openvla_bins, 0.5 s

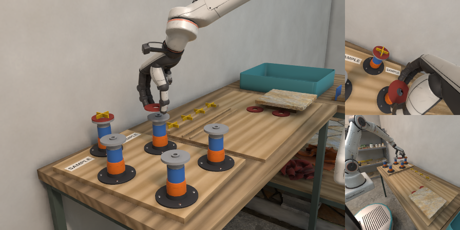R -56 -35 1120, 3 94 34, -57 -26 78, 65, tips 21 21 177, 34 105 178, 9 109 178, -14 60 80, -31 60 73. Base. Camera 1355, -4 -94 -34

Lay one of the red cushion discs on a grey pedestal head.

68 142 56 128 111 122 95 128 128 128 128 128 128 128 128 128 128 128 128 128 128 128 128 128 128
